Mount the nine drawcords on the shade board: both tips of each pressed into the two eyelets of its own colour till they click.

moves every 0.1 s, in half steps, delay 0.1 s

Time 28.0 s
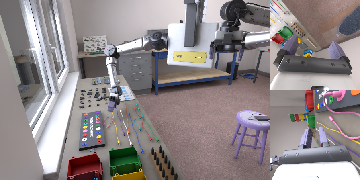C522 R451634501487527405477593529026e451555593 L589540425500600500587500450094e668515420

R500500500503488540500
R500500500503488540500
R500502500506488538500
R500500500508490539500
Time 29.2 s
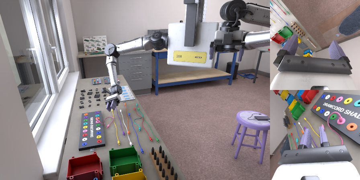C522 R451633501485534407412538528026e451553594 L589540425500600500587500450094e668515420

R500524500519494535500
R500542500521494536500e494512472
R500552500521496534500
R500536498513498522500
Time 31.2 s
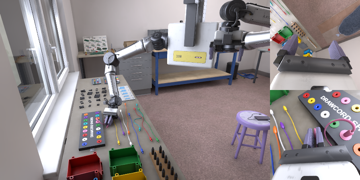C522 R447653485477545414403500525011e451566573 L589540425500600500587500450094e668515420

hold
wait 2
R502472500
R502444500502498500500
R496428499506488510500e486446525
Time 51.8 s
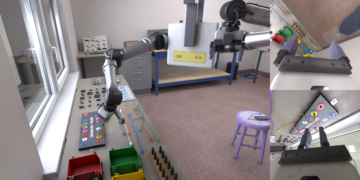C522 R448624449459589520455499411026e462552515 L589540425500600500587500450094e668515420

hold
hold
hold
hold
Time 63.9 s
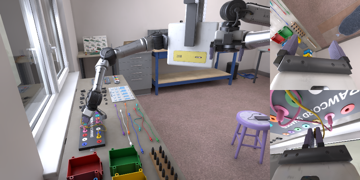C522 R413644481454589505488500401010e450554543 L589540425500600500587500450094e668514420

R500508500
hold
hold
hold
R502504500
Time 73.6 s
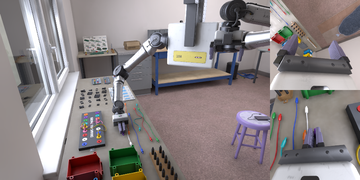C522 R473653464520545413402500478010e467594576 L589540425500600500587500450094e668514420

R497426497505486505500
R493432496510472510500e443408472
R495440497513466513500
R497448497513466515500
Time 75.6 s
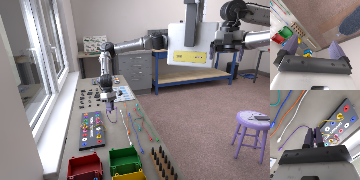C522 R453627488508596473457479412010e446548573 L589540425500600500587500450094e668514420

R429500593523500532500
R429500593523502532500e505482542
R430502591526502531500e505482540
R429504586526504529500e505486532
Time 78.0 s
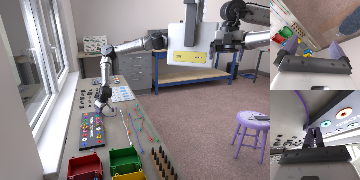C522 R425649524458589520455499410010e447553575 L589540425500600500587500450094e668514420

R509522506
hold
hold
R509522506
hold
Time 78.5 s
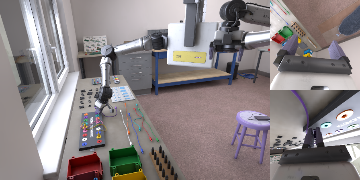C522 R425650524458588520455499411010e448554575 L589540425500600500587500450094e668514420

R505512503
R502500500499500496516
R500498500
hold
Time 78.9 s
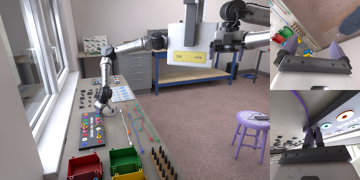C522 R425650524458589520456500410010e448554575 L589540425500600500587500450094e668514420

hold
hold
hold
R499494494
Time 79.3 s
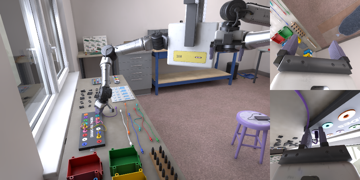C522 R425650524460589521455500410026e448554575 L589540425500600500587500450094e668514420

R509472488e497484503
R521446482e496474509
R531428482e496470516
R534426485502498500500e497472520
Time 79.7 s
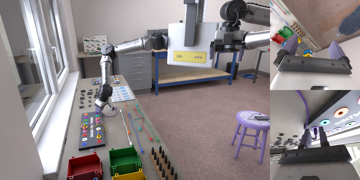C522 R427645522459589520456500410026e447551576 L589539425500600500587500450094e668514420

R525446489503486497500e498478516
R510474494508470494500
R500492500510462490500
R500498500512462491500
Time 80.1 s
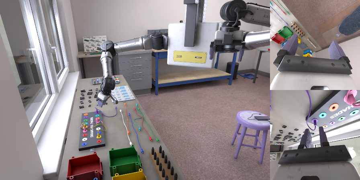C522 R432634520459590518465503406026e447547580 L589540425500600500587500450094e668514420

R500500500512462491500
R500502500514464491500
R500500500515464489500
R500500500517464490500
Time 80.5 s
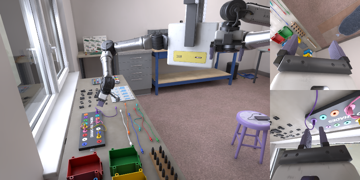C522 R432633520461591515492513401026e447546581 L589540425500600500587500450094e668514420

R500500500519466490500
R500500500521466490500
R500500498521466490500
R500500500523468491500
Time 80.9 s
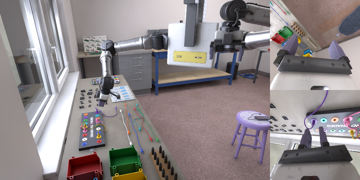C522 R432633520464591518518526405026e447546580 L589540425500600500587500450094e668514420

R500502500523468491500e497494479
R500500500525470489500
R502500500525470487500
R505500503527472488500
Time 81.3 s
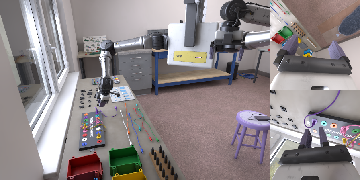C522 R432633520465590524540538417026e446545576 L589539425500600500587500450094e668514420

R511500507527472488500
R517500508527474488500
R522500509530474486500
R526500512530476486500
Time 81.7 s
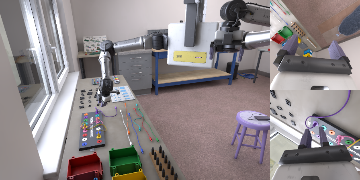C522 R434633521467588535559548435026e446545572 L589540425500600500587500450094e668514420

R528500513530478484500
R529500515531478482500
R529500515531480482500
R530500513531480482500e501504469
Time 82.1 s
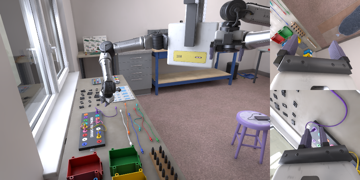C522 R440633524470582548574552457026e446546567 L589540425500600500587500450094e668514420

R530500513531482481500e501502467
R528500513531482481500e502502466
R529500515530484478500
R529500515530484476500
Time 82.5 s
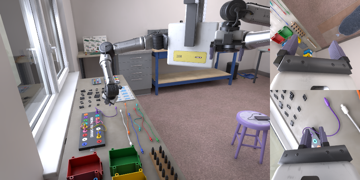C522 R446633527473574561585548480026e446547560 L589540425500600500587500450094e668514420

R529500515530486476500
R530500513530488476500
R528500513529488474500
R526502512529488474500
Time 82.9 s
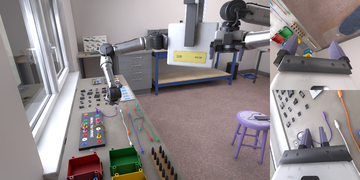C522 R452633530477564573594535498026e447549555 L589540425500600500587500450094e668514420

R522512511527488471500
R519524508527490471500
R513540505526492469500
R507550504523494470500
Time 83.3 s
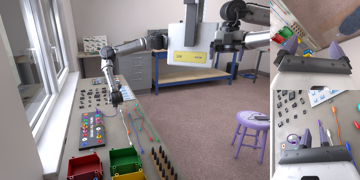C522 R456636532483553583598515511026e449554549 L589540425500600500587500450094e668514420

R503538503515496481500
hold
hold
hold
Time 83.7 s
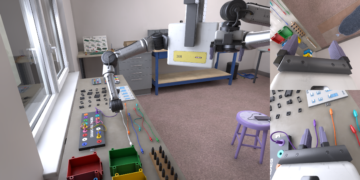C522 R458643532487545588599499515026e451560544 L589540425500600500587500450094e668514420

hold
R490510535e494494519
R481522572
R481530584
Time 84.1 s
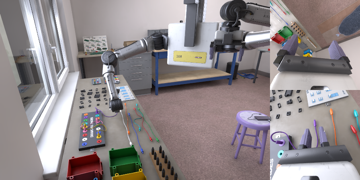C522 R457643534487546588599500515026e451560545 L589540425500600500587500450094e668514420

R489532565
R496536534
R499534514500500500474
R499524504
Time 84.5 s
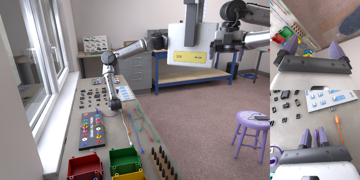C522 R454650548487545588599500515026e450562552 L589540425500600500587500450094e668514420

R500510502
R500502500
hold
hold
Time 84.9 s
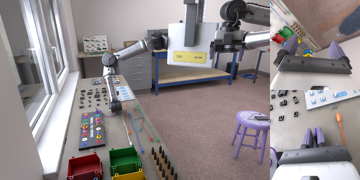C522 R454653548487545588599500515011e451564551 L589540425500600500587500450094e668514420

R498472500
R497442497496500501500
R484426488485506505500
R468430478472512508500e480436553
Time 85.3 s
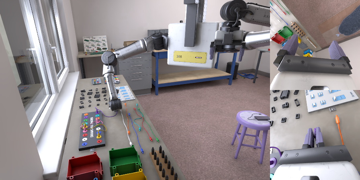C522 R454647548487546588599500515010e449560554 L589540425500600500587500450094e668514420

R447438461465514508500e484438543
R433446445465514508500e490450535
R423456435465514508500e495468523
R419462432463514510500e496474516
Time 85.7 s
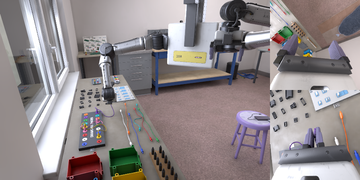C522 R444635541491563577600508505010e446548564 L589540425500600500587500450094e668514420

R419472434463514510500e497480503
R417476432463514510500e499484498
R419486432463514508500e499492487
R419492432463514510500
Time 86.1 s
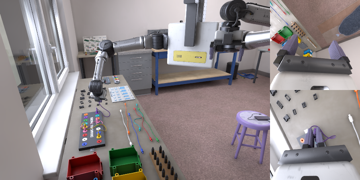C522 R428628527494581559599514492010e445544565 L589540425500600500587500450094e668514420

R423496435465514510500
R428498440465514510500
R441500454463514510500
R458500470463514510500
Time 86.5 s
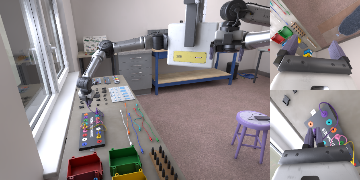C522 R412626514493593537596516478010e446544561 L589540425500600500587500450094e668514420

R478502489463514510500
R494502501463514510500
R503502507463514508500
R504500507463514508500
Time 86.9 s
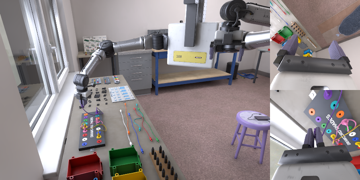C522 R406626510489599513592515464010e445544568 L589540425500600500587500450094e668514420

R503502507463514508500
R503504507463514510500
R503514507463514510500
R503526507463514508500
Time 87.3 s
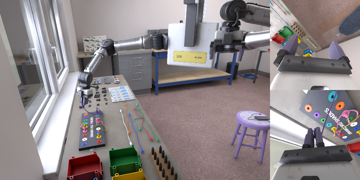C522 R406627511483598489587510452010e447543581 L589540425500600500587500450094e668514420

R503546505463514508500e505506522
R503558505465514508500
R503560503478508505500
R503556503
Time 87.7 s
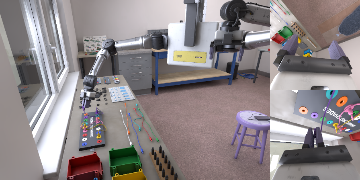C522 R407635512474591467581501441010e448545587 L589539425500600500587500450094e668514420

R500544498
R498534500
R500520500
hold
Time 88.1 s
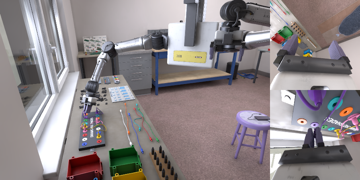C522 R407644512473589464580500440010e448549583 L589540425500600500587500450094e668514420

hold
hold
R498506501
R498514501
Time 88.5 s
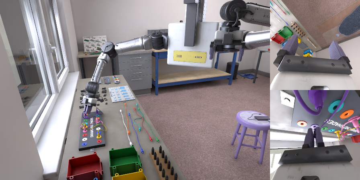C522 R407645512473589464580500441010e448549583 L589540425500600500587500450094e668514420

R500516502
R501514502
R505516505
R506520510500500500500
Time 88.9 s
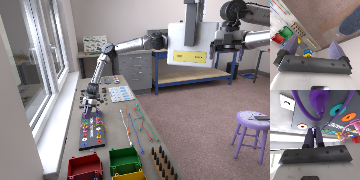C522 R407648512473589463580500441010e448551582 L589539425500600500587500450094e668514420

R506524512
R507526512
R506522510
hold
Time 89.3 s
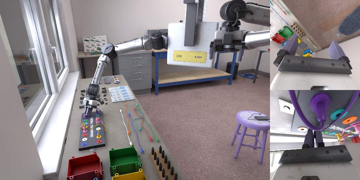C522 R407650513472588461581499441010e448552582 L589539425500600500587500450094e668514420

hold
R507524512
R507526512
R504514507
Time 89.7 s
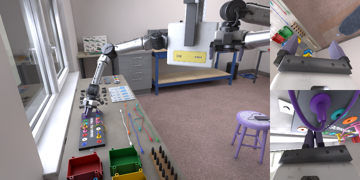C522 R407650513472588461581499441010e448552582 L589540425500600500587500450094e668514420

R501500502507502497516
R500498500
hold
hold
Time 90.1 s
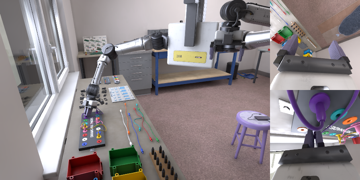C522 R407650513473589463580500440013e448552581 L589540425500600500587500450094e668514420

hold
R493498504
R492494506
R501472515
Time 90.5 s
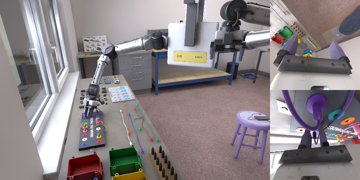C522 R408650512474589463580499440025e448552581 L589539425500600500587500450094e668514420

R508444527
R517424533
R523424532502498500500
R518448519513494497500
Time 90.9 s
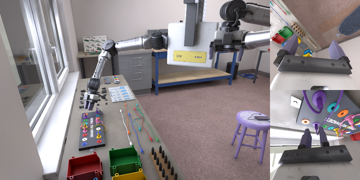C522 R410639518473589464580500440026e449546590 L589540425500600500587500450094e668514420

R506476508528488494500
R501494496537484492500
R499498496537484490500
R500500500537486490500e487500450
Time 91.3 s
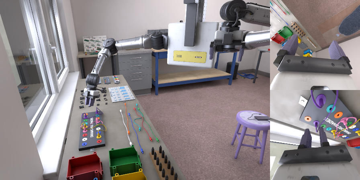C522 R411633519479596480585508448026e449543592 L589540425500600500587500450094e668514420

R500500502537486492500
R498500500537484492500
R500502500537484492500
R502500499537484492500
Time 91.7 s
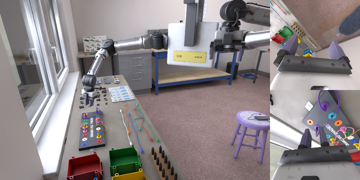C522 R411633519486599503591514460026e447544582 L589540425500600500587500450094e668514420

R508500500539486492500
R523500499539486492500
R543500500537484492500
R568500499537484492500
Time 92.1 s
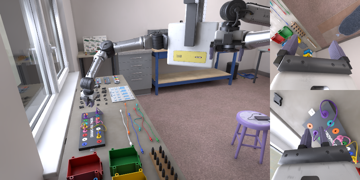C522 R414633519490596528595517475026e446545571 L589540425500600500587500450094e668514420

R584500501537484492500e499500459
R595502499537486492500
R598500500537486492500
R601500499537486492500
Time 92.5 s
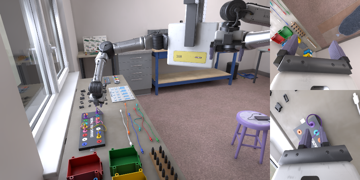C522 R432633519491586550598516490026e446546563 L589540425500600500587500450094e668514420

R601500499537484492500
R600502501537484490500
R598504500537486490500e516522430
R590512500537486492500
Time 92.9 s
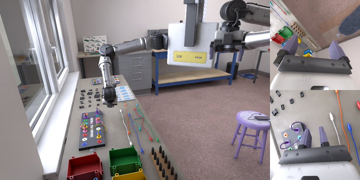C522 R452633519489571570599511505026e447550552 L589540425500600500587500450094e668514420

R580522498537486492500
R560540499539486491500
R539550501535486492500
R518538500522490495500
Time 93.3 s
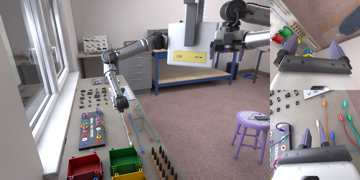C522 R467639519484550585599502517026e453558537 L589540425500600500587500450094e668514420

hold
hold
R496500501
R499502506
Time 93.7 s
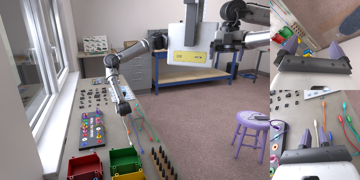C522 R468643519482545587598500520026e457563532 L589540425500600500587500450094e668514420

R490512537
R479520571
R477530581
R485534564
